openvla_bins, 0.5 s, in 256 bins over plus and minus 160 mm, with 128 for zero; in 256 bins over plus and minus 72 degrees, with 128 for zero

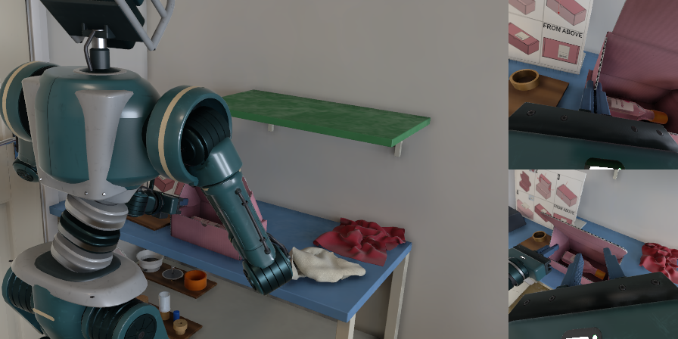R -96 19 1501, 15 13 98, 96 -26 -11, 38. L -213 95 1676, 50 3 87, 85 20 -49, 2. Base. Camera 726, 5 -95 -31

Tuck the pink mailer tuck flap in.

123 67 179 104 90 88 139 128 128 128 128 128 128 0 128 128 128
